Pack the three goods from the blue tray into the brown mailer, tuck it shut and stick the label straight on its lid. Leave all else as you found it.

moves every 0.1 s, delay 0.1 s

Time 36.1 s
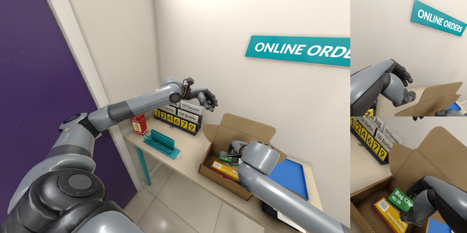C537 R566625328502600506531493595036t517519623i526572625m506571625r485570621e615594231 L546580366567564463445509417022t517472623i525435624m506433624r486433621e421575324

hold
hold
hold
hold
R501499500
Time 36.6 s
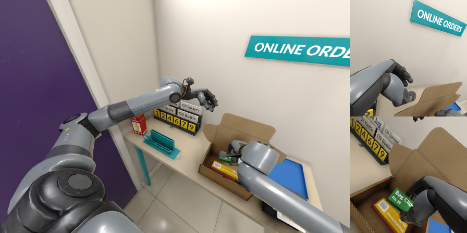C537 R566625328502600507531493595036t517519623i526572625m506571625r485570621e615593231 L546579366567564463445509417022t517472623i525435624m506433624r486433621e421575324

hold
hold
hold
R499508501499503501500
R498517501497506502500m500498500r500497499
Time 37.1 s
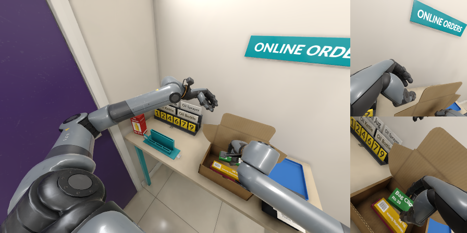C537 R566624328502600507531493595036t517519623i526572625m506571625r485570621e615593231 L546579366567564463445509417022t517472623i525435624m506433624r486433621e421575324

R497528502495509502500
R496534503493511502500
R496534503494510502500e488511510
R497529502496507502500
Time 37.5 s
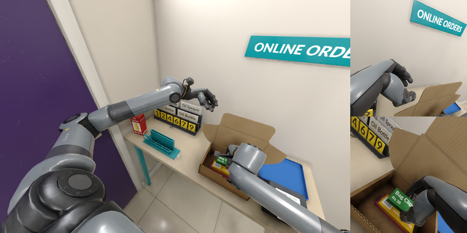C537 R565635329500600499543501590036t517519623i526572625m506571625r485569621e610599235 L546579366567564463445509417022t517472623i525435624m506433624r486433621e421575324

R498518500498504501500
R499509499
R500503500
R500501500
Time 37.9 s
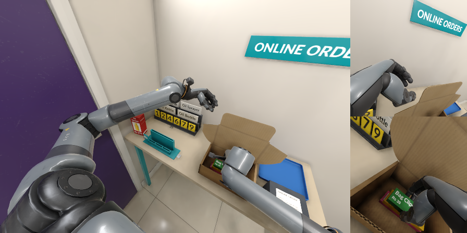C537 R564644329498600495550505587036t517519623i526572625m506571625r485569621e607601236 L546579366567564463445509417022t517472623i525435624m506433624r486433621e421575324

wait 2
R500500500t500504500i500498500m500499500r500499500
Rt499500500i500499500m500499500r500499500
R500499500t500499500i500501500m500501500r500501500
R501497499501500501500t500499500i500502500m500502500r500502500
R502488498504500502500t500498500i500503500m500503500r500503500
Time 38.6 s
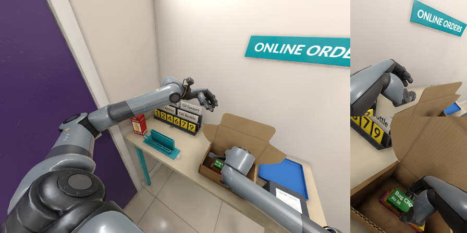C537 R564644329498600495549505587038t517517624i526572625m506572625r485570621e607601236 L546579366567564463445509417022t517472623i525435624m506433624r486433621e421575324

R505477496508501503500t500498500i500503500m500503500r500503500
R513465490512502506500t500496500i501505500m500507500r499508500
R522458484513503510500t500498500e521490459 L501500499
R537468474510503513500e524483443 L505502496
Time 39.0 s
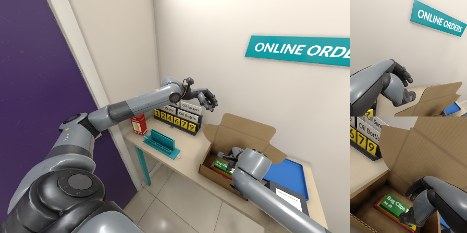C537 R568632327490599510551497586046t517514624i526577625m506577625r485576621e611600229 L546579366567564463445509417022t517472623i525435624m506433624r486433621e421575324

R550482467506503514500 L511505492
R556490463503502515500 L518508487
R557493463502502515500 L522511484
R557494463502502515500m500499500 L523513483
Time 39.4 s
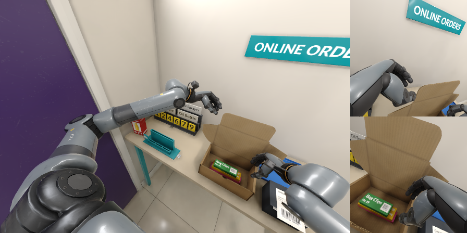C537 R589624313470593519555501583049t517514624i526579625m506580625r485579621e620590201 L551582362567564463445509417022t517472623i525435624m506433624r486433621e423577325

R554494465502502515500e499443447 L522512484
R543494473502502512500e497448465 L518510487
R529495482501502508500 L512507491
R515497491500501504500 L505503496
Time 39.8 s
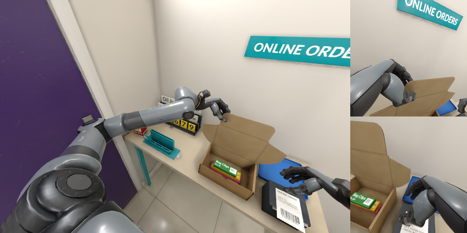C537 R610622300453585523557509582048t517514624i526579625m506579625r485579621e620569179 L560587356567564463445509417022t517472623i525435624m506433624r486433621e429583327

L501501499
R500500500500500500500
hold
Lt500497500i500502500m500502500r500503500
Lt500495500i500504500m500504500r500505500
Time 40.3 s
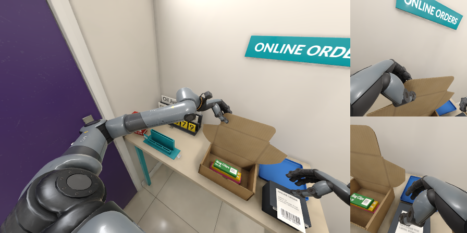C537 R612621298451584524557510582048t517514624i526579625m506579625r485579621e619564176 L561587355567564463445509417022t517472623i525435624m506433624r486433621e431584327

Lm500504500r500505500
Lt500496500i500504500m500505500r500505500
Lt500496500i500504500m500505500r500505500
Li500504500m500505500r500506500
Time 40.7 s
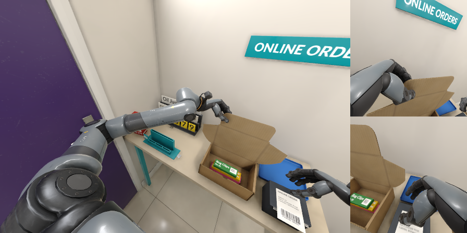C537 R612621298451584523557510582048t517514624i526579625m506579625r485579621e619564176 L561587355567564463445509417013t517468623i525438624m506438624r486439621e431584327

Lt500496500i500504500m500505500r501506500
Lt500496500i500505500m500505500r501506500
Lt500496500i500505500m500505500
Lt500496500i500505500m500505500
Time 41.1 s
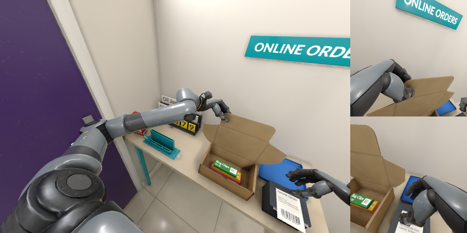C537 R612621298451584523557510582048t517514624i526579625m506579625r485579621e619564176 L561587355567564463445509417003t517463623i524443625m506444625r487446621e431584327

Lt500498499i500501499m500500499r500503499
Lt501492497i500503498m500501499
Lt502486494i500506497m500502498
Lt502484494i499507497m500503498
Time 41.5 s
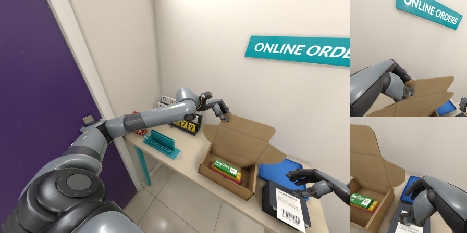C537 R612621298451584523557510582048t517514624i526579625m506579625r485579621e619564176 L561587355567564463445509417000t517462624i524445624m506446624r487448621e431584327

L499500500500500499500t502486495i499508497m500504498r500503499
R501498502502501502500 L497500497505500496500
R503497504504502503500 L495501493511500493500
R505495507506502505500 L492502488518500488500m500503499
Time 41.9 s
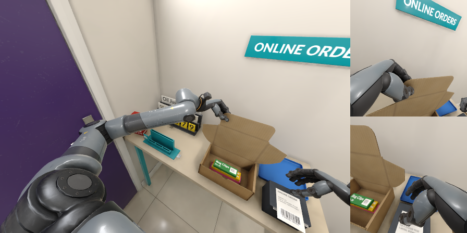C537 R612621298450583525557510582048t517514624i526579625m506579625r485579621e619564176 L560588355569564465445513417000t517461623i524445624m506447624r487448621e429585326

R507494509507503506500 L490504484524500484500t501487495
R508493510508503507500 L489507482526500482500
R508493511508503507500 L490510483526500482500
R509494511508504507500 L490512484527500482500i499511496
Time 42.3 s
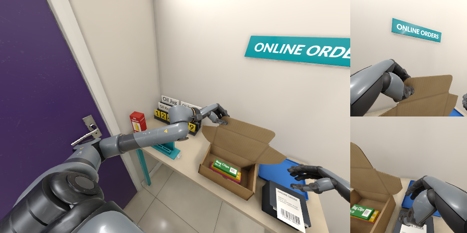C537 R615618302444575535559507580048t517514624i526579625m506579625r485579621e619567176 L557588349582556485452550428000t518460623i524444625m506447624r487450620e424601314

R508494511509504507500 L491515485527500482500
R508494510509504507500 L492519487526500482500t499489496i499514495m500502499r500501500
R509494511508503507500 L493522490526500483500t498490497i499513495
R509495512508503507500 L495525493526500483500
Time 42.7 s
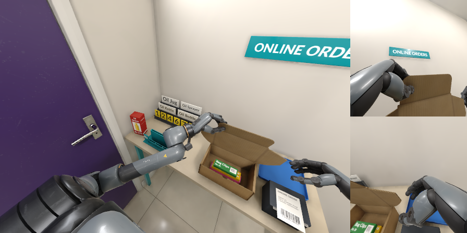C537 R618615308439564547563503577048t517514624i526579625m506579625r485579621e619573177 L553591343594534503471585455000t519458622i525441626m506447624r487451620e426620292

R509495512508504507500 L497527497526500483500
R508495512508504508500 L499529500526499483500t497493497i499516494m500505498r500503499
R508495512508503507500 L500529503525499483500
R507496510506502505500 L501524504519500487500r501507497
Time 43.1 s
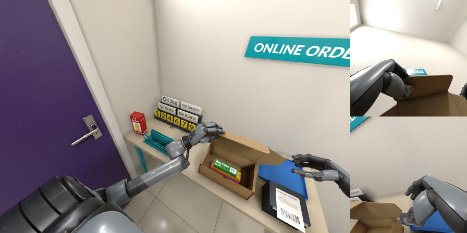C537 R621612313435550558567501574048t517514624i526579625m506579625r485579621e618579179 L551599340599505511496600494000t518457622i524442625m506444625r487447622e434628283

R505498507504502504500 L502518505513500492500i499511496r501509496
L502512504506500496500
Li499508497r501511495
hold
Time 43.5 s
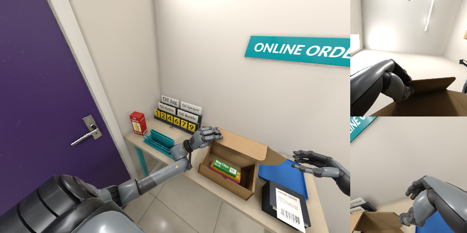C537 R623610315434542562569500573048t517514624i526579625m506579625r485579621e618583180 L551604340599487511511598517000t517460623i524446624m506445625r487444623e441629286

hold
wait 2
R501501502
hold
R500501502 Li500507497r501512494
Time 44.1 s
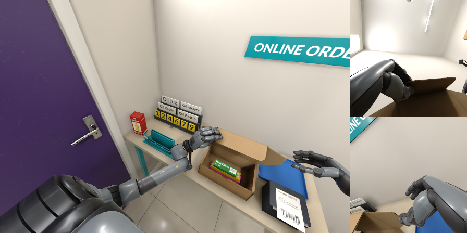C537 R623610315434542562569500572048t517514624i526579625m506579625r485579621e618583180 L551604340599487510511598517000t517460623i524446624m506445625r487444623e441629287

hold
hold
hold
Rt500506500i499495500m500494500r500495500 L499499502492500505500t500495498i500503499m500503499r501506497
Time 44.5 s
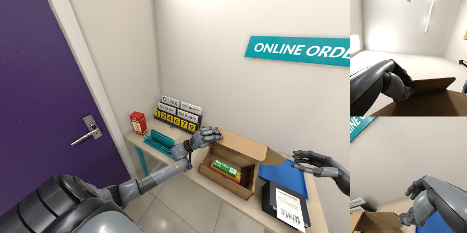C537 R623610316434542562569500572048t517514624i526579625m506579625r485579621e618583180 L551604340599487510511598517000t517460623i524446624m506445625r487444623e441629287

Rt500511500 L498491501485500510500t500501500i500501500m500501500r500501500
R499500500t500505500i499495500m500494500r500495500 L497482500477500515500i500499500m500499500r500499500
R498500499t500504500i499494500m500494500r500495500 L496476501472500518500t500501500i500498500m500498500r500498500
R498500498i500498499m500498499r500495500 L494475507469501520500t500502500m500497500r500497500
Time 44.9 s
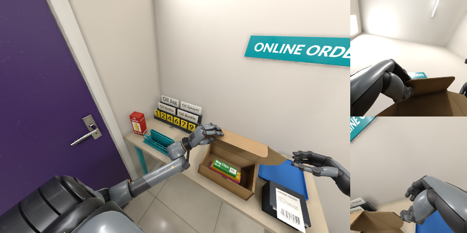C537 R623611315434542562569500573035t517521624i526573625m506573625r485574621e617583180 L550599340599506511494600492001t517462623i524444625m506444625r487444623e434628283

Rt500506499i500496499m500497499 L492478515469502519500t500503500i500498500m500497500r500496500
R498500499t500503500i500498500 L483486524471505515500t500509501i501491500m500491500r499490499
Rt500504499i500497500m500498500 L474494533472508510500t500511501i501488500m500489500
R498500499t500499500i500500501m500499500 L470500537472508508500r499493499
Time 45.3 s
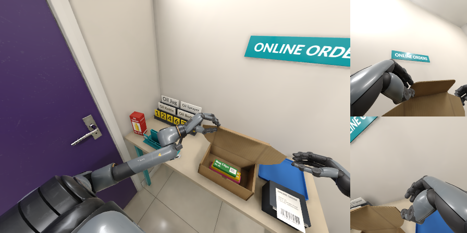C537 R622610315434542563569500572027t517525623i526569624m506569624r485570621e617582179 L544592347594533496469582452013t517467623i525439625m506438625r486437622e419616293

R498500499t500499500 L471506537471506508500t500506500r500495499
R498501498m500501500 L480515534469501510500
R499501498 L489523530468496513500
R499501499 L494528528468494515500m500500499
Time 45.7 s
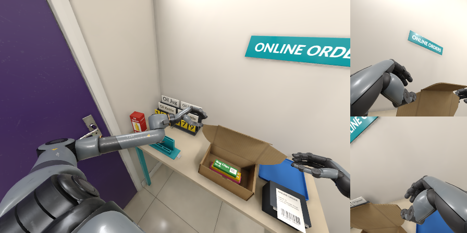C537 R622611314434542562569500572028t517525623i526570625m506569624r485569621e618582178 L534597362589538474457548424027t517475624i526431625m506431625r485431621e407589308

R499500499 L496528526469493514500
R499500499 L495522522476494511500
L496515515484496509500
L497507508492498505500
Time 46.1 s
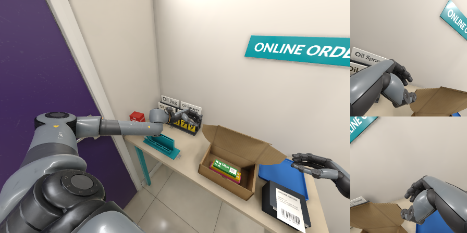C537 R621611314434542562569500572028t517524623i526570625m506569624r485569621e617582178 L532608372584541465459505409028t517475624i526431625m506431624r485430621e410568317

L499502502498499502500
hold
R499500500
hold
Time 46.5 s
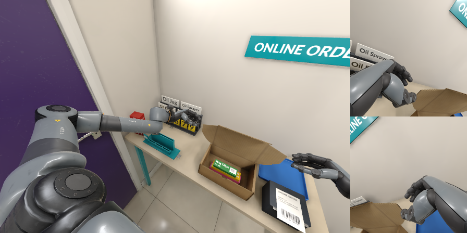C537 R621611314434542562569500572028t517524623i526570625m506569624r485569621e617582178 L532609373583542464460500408028t517475624i526431625m506431624r485430621e412563319

hold
hold
R500499499
R500499498
hold
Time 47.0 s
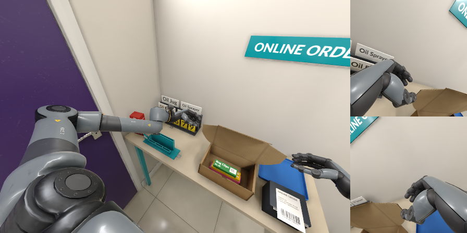C537 R621610313434542562569500572028t517524623i526570625m506569624r485569621e617582178 L532609373583542464460500408028t517475624i526431625m506431624r485430621e412563319

hold
hold
R496500503t500504500i500495499m500496500r500496500 L504500497t500499500i500502500m500501500r500504500
R491499506m500499500 L509501494t501495499
R487499509t500501500m500499500r500498500 L514502491t500497500r500501500
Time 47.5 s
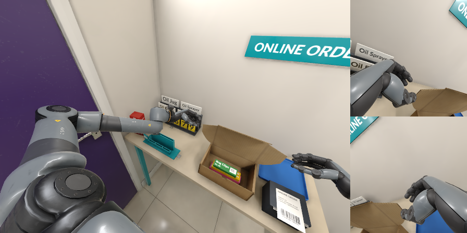C537 R620610314434542562569500572027t517525623i525569625m506569624r485569621e617582178 L532609372583542464460500408027t517475624i526431625m506431624r485431621e412564319

R484499511t500501500m500499500r500499500 L517503489t500497500i500501500r500502500
R483499512t500507498i500497499m500497499r500499500 L519502487t500493499i500504499m500502500
R483499511t500501500i500501500m500499500 L519502487t500501500i500501500m500501500
R486499509t500505499i500498500m500499500 L515502490t500496499i500503499m500501500
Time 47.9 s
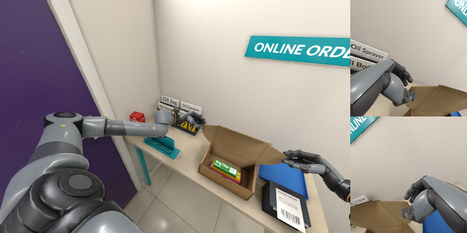C537 R614610318434542562569500572020t517529623i525564624m506567624r486566621e616589181 L539610368583542464460500408021t517471623i525434624m506432624r486434621e413571320

R490499506t500497501i500501501 L510502493t500503501i500500501m500501501
R495499503t500501500 L505500497t500498500i500501500m500501500
R499500501t500497501 Lt501494499i500502500m500502500
L500500500t500501500i500499500
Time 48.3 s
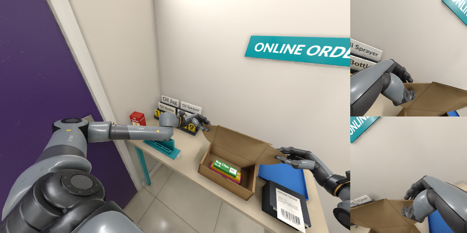C537 R609610321434542562569500572018t517530623i525564625m506566624r486565621e614595183 L544611364583542464460500408019t517470623i525435625m506434625r486435621e415576320

Li500499500
hold
hold
Rt500505500i500495500m500496500r500495500 Lt500496500i500504500m500505500r500504500
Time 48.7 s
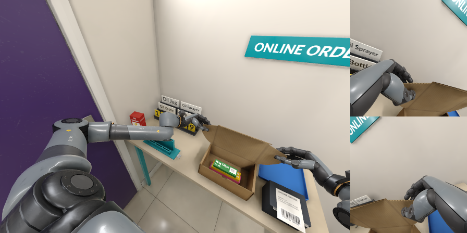C537 R609610321434542562569500572020t517529624i525565625m506566624r486565621e614595184 L544611364583542464460500408019t517470623i525435624m506435624r486435621e415577320

hold
Rt500505500i499494500m500496500r500494500 Li500504500m500505500r500504500
Rt500505500i499494500m500496500r501494500 Lt500496500i500505500m500505500r500505500
Rt500504500i499494500m500496500r500494500 Lm500505500
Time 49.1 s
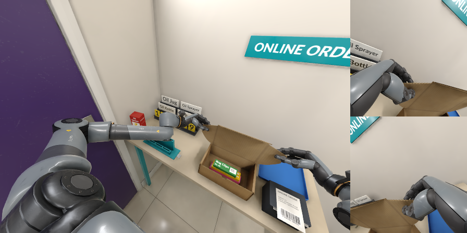C537 R609610321434542562569500572010t517533624i525559625m506561624r486560621e614595183 L544611364583542464460500408010t517466623i525439624m506440624r486439621e415577320

Rt500505500i499494500m500496500r501494500 Lt500497500i500505500m500505500r500505500
Rt500505500i500495500m500495500r500500499 Lt500496500i500505500m500505500r500505500
Rt500500499m500495500 Lt500496500i500505500m500505500r500502500
Rt500499499m500495500r500501499 Lt500500499m500501500
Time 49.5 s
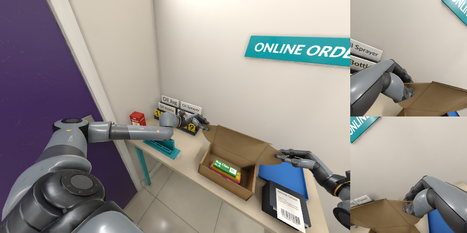C537 R610610321434542562569500572001t517537624i524554626m506556624r487557621e614595183 L544611365583542464460500408002t517464624i524445625m506446625r487444621e415577320

Rt500503499i500496499m500501500 Lt501495498i500502499m500501499r500501499
Rt501510498i500494498m500500499 Lt501489496i500504498m500502498r500502499
Rt502516496i499492497m500499499r500499500 Lt502485495i500505497m500504498
Rt502517494i499490496m500497498 Lm500504498
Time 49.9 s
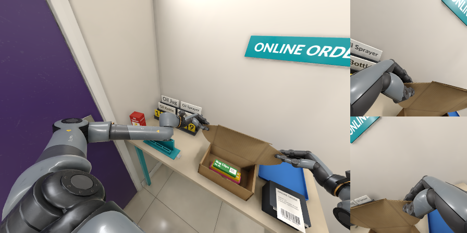C537 R609610321434542562569500572000t517538624i524552625m506555624r487557621e614595184 L544611364583542464460500408000t517463623i524448624m506446625r487444621e415577320

Rt502515495r500498499 Li500505498
R497500499500503500500m500496498 L500500497499497500500m500505498
R494500497500509500500 L500500493499492500500e495527487
R490501494500515500500i499489496 L499501488500486500500e495548476
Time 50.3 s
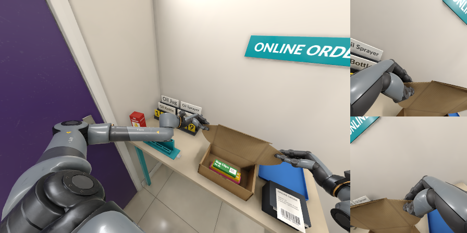C537 R609610321437542565572500570000t517539623i524553626m506555624r487557621e613597183 L544611364584542467463500407000t517462623i524447624m506446625r487444621e415578319

R486501492500522500500 L499502484500478500500e502566465
R484501492501527500500 L499502482500473500500
R484501493501528500500e428552517 L500502482500472500500
R483501494501528501500e432538520 L502503482499473499500t502489497m500506497r500503499
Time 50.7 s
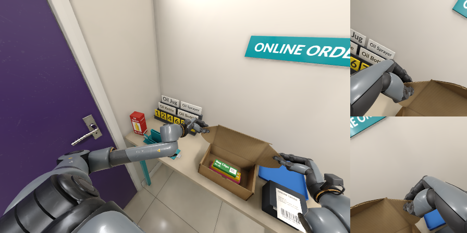C537 R605610318463543582591500542000t517540623i524553626m506555624r487557621e591620184 L543611360590543497496501400000t517461622i524447624m506446625r487444621e415602306

R482502495501527501500 L503503480499474499500
R479503495500522500500 L504504478499477500500e532533476
R477504495500516500500e463508509 L505505476499483500500
R476506496501510501500e483502499 L506507476500490499500
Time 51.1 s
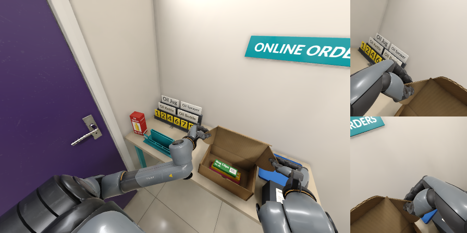C537 R599611315494543590600500506000t517540623i524554626m506555624r487556620e564633192 L543611352586542529532500405000t517461623i524446624m506446625r487445621e427621293

R476508496503505501500e491499491 L505510476501495498500i499508497
R478512495504502500500e489498485 L504513477501498497500
R479515495505500500500e486497481 L502516478501499495500t500489496i499508497
R481517495506499500500e486495479 L501519480501501494500
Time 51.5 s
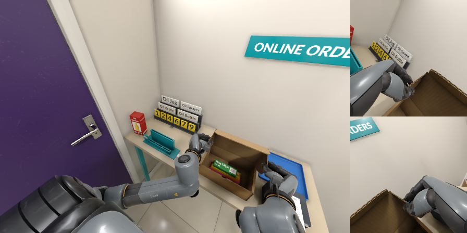C537 R590614311503538592600500497000t517539624i524556626m506554624r487555620e557633188 L543614343584538538541501409001t518461623i524443625m506444626r487446620e431626286

R484520494506498500500e488493478 L501521481501503494500
R485522494505497501500e486493479 L500524483501503495500
R487523495504496501500e485493481 L500525485501504496500t501490497m500511495
R490521497503495501500 L500523489500505498500e490499483
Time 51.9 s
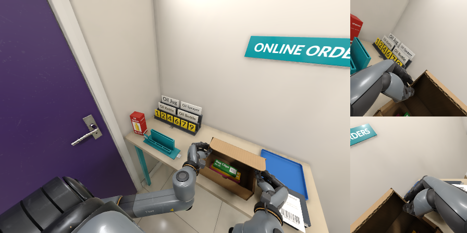C537 R585621307504529596600499496003t517538624i524558627m506557625r487555620e550630179 L541621337587529540542501409005t517462623i525441626m506441627r487446620e427626277

R492517499501494501500 L501518493499506499500e493500483
R494511501 L503513495e495500490
L504507497498504500500t503487496e498499498
R497503504 L504504498
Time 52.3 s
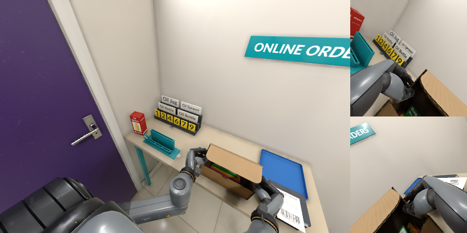C537 R583626305501527596600500499004t516537624i525559627m506557625r487555620e548628174 L540627334589527538539501408007t516465624i525441626m506442626r487446620e423626271

hold
Ri498482493m500496498
R497502504499497500500t502512496i499486496m500497499 Lt502487496m500510495
Rt501504499i500495499m500499500 L503503499t502490497i499510497m500509496e500501498
R498502503t500499500i500501500m500501500r500501500 L502503500t502492498i499509497r500499500e500501494
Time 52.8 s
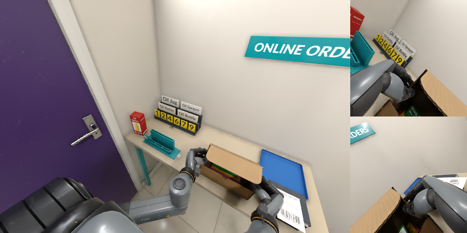C537 R583626305501527596600500499005t517536624i525559627m506556625r487555620e548628173 L540627334589527537539500408007t517465624i525441626m506442626r487446620e423626270

Ri500502500m500502500r500502500 L502502500t502493498m500508496e501501492
R500501502t499499500i500505501m500503500r500503500 L501501500t502493498i499507498e501501493
Rt499499499m500503500r500503500 L500501500t501493498m500507497r500499501e499500496
R500501501t499496499i500500498m500506500r499506500 L500501501
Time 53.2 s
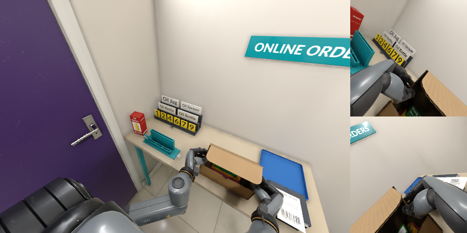C537 R583626305499527596600500501009t517534625i525561627m506558625r487557620e548628173 L539627334589527536538500407007t517466624i524442625m506443625r487446620e424627267

R501501501t500491499i501505496m500510500r499509501 L500502501t501494498i499505498m500506498
R501500500t500487500i501512496m500512500r499515501 L499502500m500505498
R498499495t500485500i502518496m500513500r498518501 Lr500501500
R495499489i502517497m500511500r499513500 L500501500t500493499
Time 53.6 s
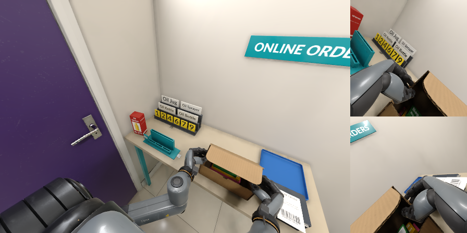C537 R583627305498528596600500502025t517526624i525568625m506568625r486567621e549628173 L539627335589527536537500407006t517467624i524443625m506444625r487445621e423627266

R493498483i501506500m500506500r500505500 Lt500494499m500503499
R494496481500500499500i500499502
R503490487501499493500i499495502 Lr500501499
R514482494503499486500
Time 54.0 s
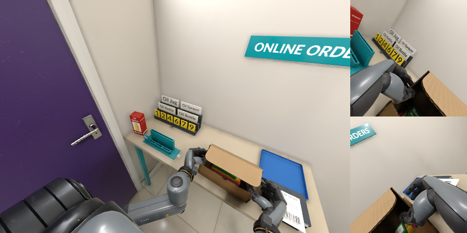C537 R581626299499528596600499502047t516516624i527581624m506577625r485578621e546624166 L539628335589527535537500407005t517466624i524444624m506445625r487445621e423627266

R525472497504498477500e529496493
R530463497505497470500e541494494
R521458501501497468500e536496499
R505459507496498469500
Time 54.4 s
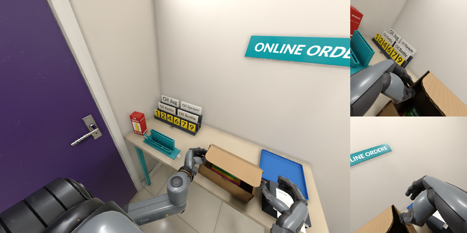C537 R590614296504522597594467504045t516515624i526578624m506577625r485578621e557621162 L539628335589528535537500407005t517466624i524444624m506445625r487446620e423627266

R484465515490500473500e515508517
R468472521486501478500e516513528
R460478525482502481500e511519541
R456482527478502482500e501523554
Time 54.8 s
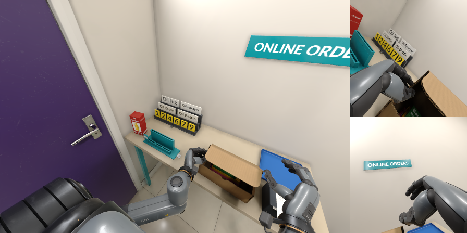C537 R586598302513532594574434512045t516515624i526578624m506577625r485578621e566624169 L539628335589528535537500407005t517466624i524444624m506445625r487446620e423627266

R454490527474500484500e494521562
R455499526470498486500e490516566
R457506525468496487500e497509573
R459509524468496488500e508499579
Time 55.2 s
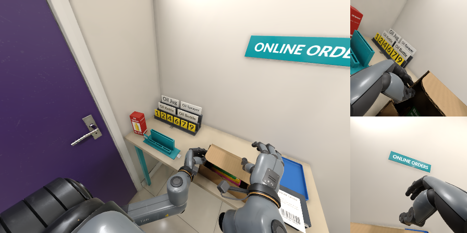C537 R566595313524560576557428539045t516515624i526578624m506577625r485578621e564633195 L539628335589528535537500407005t517466624i524444624m506445625r487446620e423627266

R468514519474497491500e513492563
R480518512483498494500e513491537
R491517506491499497500e513495515
R498512502e512497504
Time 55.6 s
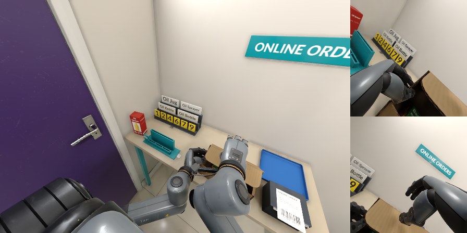C537 R552601320531581550545441567045t516515624i526577624m506577625r485578621e569631221 L539628334589527535537500407005t517466624i524444624m506445625r487446620e423627266

R501507501e509498499
Rt501500500 Lt499495498r500499500
hold
hold
